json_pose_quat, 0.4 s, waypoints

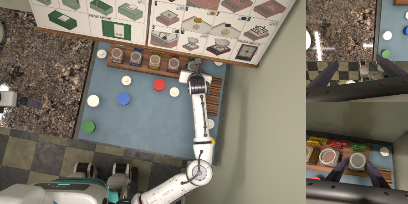R 652 -515 104, 53 -8 -85, -15 -99 0, 68. L 440 175 279, 0 0 -100, 0 -100 0, 128. Base. Camera 332 -328 1158, 15 0 -99, 2 -100 1
{"right": {"position": [0.652, -0.515, 0.104], "rotation": [0.020, 0.958, -0.075, 0.276], "gripper": 0.068}, "left": {"position": [0.440, 0.175, 0.279], "rotation": [0.000, 1.000, 0.000, 0.000], "gripper": 0.128}, "base": [0.000, 0.000, 0.000]}

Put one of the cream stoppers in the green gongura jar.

{"right": {"position": [0.627, -0.524, 0.150], "rotation": [0.022, 0.956, -0.079, 0.280]}}
